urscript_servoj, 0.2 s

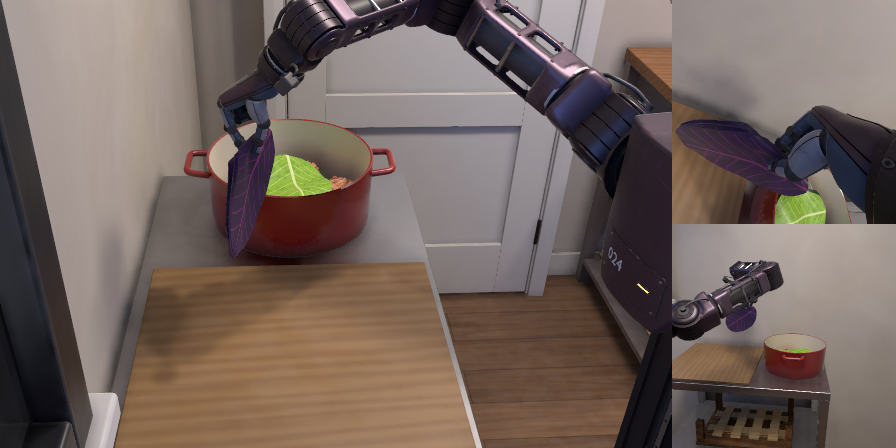R joints 134 55 -127 96 79 -74 69, 548 -322 266, 0 0 -100, 86 -51 0, 3, tips 13 21 104, 20 37 104, 5 36 105, -9 36 47, -18 35 43. Torso joints 621. Base. Camera 661 636 763, -21 -81 -55, -97 24 2
servoj([2.3377, 0.9556, -2.2083, 1.6692, 1.3862, -1.2878, 1.2006])
rq_move(245)
set_thumb([0.013, 0.021, 0.104])
set_index([0.020, 0.037, 0.104])
set_middle([0.005, 0.036, 0.105])
set_ring([-0.009, 0.036, 0.047])
set_little([-0.018, 0.035, 0.043])
set_torso([0.621])
set_base([0.000, 0.000, 0.0000])

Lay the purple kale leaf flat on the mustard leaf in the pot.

servoj([2.4067, 1.1045, -2.2338, 1.7343, 1.3517, -1.2993, 1.0925])
rq_move(255)
set_thumb([0.013, 0.035, 0.101])
set_index([0.018, 0.033, 0.102])
set_middle([0.004, 0.031, 0.102])
set_little([-0.018, 0.034, 0.043])
set_torso([0.623])
set_base([0.000, 0.000, 0.0005])
